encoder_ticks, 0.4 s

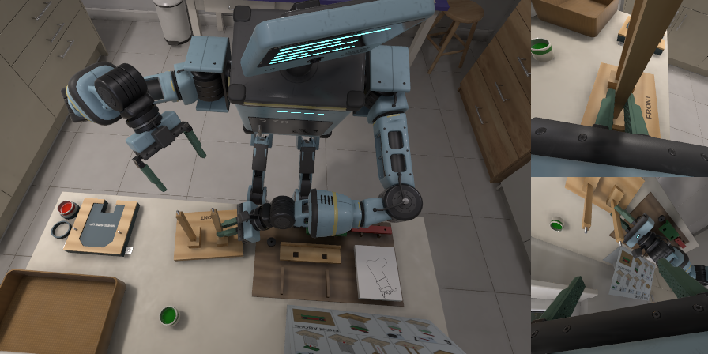R joints 115 70 -43 127 -68 91 -170, 397 -255 387, 34 44 -83, -80 60 -1, 110. L joints 100 12 -95 100 -125 26 18, 437 -190 110, 12 -86 -50, -99 -14 0, 15. Torso joints 388. Base. Camera 750 -47 973, -51 -2 -86, -7 100 1
3361,2847,1557,3490,1275,3088,109,110,3190,2187,965,3189,628,2340,2255,15,388,0,0,2048

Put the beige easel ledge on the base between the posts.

3360,2848,1557,3490,1275,3088,108,110,3190,2187,965,3189,628,2341,2255,70,388,0,0,2048
